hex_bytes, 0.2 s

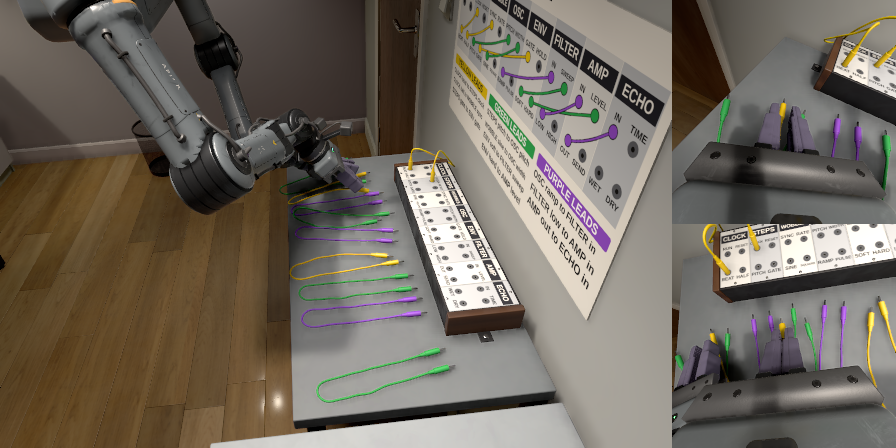R 12 640 934, 63 77 9, 14 0 -99, 5. L 3 690 1086, 79 50 36, 41 0 -91, 16. Base. Camera 729, -3 63 78, 100 5 0

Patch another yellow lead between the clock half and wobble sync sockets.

800800800800800800FF87B97EE8687EE801807D5A800800800
